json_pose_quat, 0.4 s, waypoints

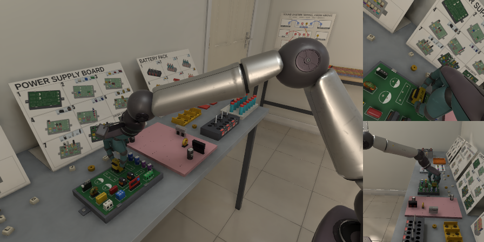R 678 230 840, 0 1 -100, 100 6 0, 17, tips 15 24 124, 16 68 125, 6 45 63, -10 42 56, -22 42 51. Base. Camera 182 515 1251, 58 -68 -45, -76 -65 2
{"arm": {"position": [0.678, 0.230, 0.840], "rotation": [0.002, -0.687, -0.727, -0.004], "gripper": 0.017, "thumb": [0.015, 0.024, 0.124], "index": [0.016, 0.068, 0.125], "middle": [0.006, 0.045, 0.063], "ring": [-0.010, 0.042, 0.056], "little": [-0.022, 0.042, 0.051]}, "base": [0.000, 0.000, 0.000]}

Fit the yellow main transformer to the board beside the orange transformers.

{"arm": {"position": [0.679, 0.229, 0.837], "gripper": 0.002, "thumb": [0.016, 0.036, 0.121], "index": [0.017, 0.056, 0.122], "middle": [0.007, 0.045, 0.062], "ring": [-0.011, 0.042, 0.057]}}
